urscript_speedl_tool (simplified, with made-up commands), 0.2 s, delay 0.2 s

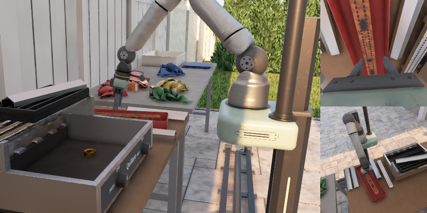R -175 372 1403, -18 98 0, -8 -1 -100, 58. Camera 441, 1 26 97, 100 -3 0

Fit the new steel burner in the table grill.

speedl(in_tool([-0.041, 0.233, -0.043, 0.04, -0.02, 0.23]), a=5)
rq_move(121)
